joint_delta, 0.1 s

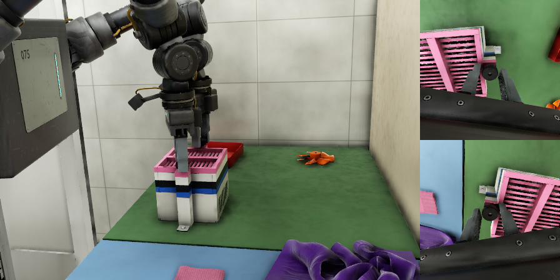R joints 131 -7 -128 116 -36 20 -163, 405 -14 142, 0 0 -100, -21 98 0, 33. L joints 117 22 -114 123 -66 14 162, 437 158 142, 0 0 -100, 46 89 0, 34. Torso joints 654. Base. Camera 500 -850 419, -4 96 -27, 100 3 -5

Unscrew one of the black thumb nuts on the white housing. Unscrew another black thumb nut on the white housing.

R488509516498476498699504 L503499496500505501298506
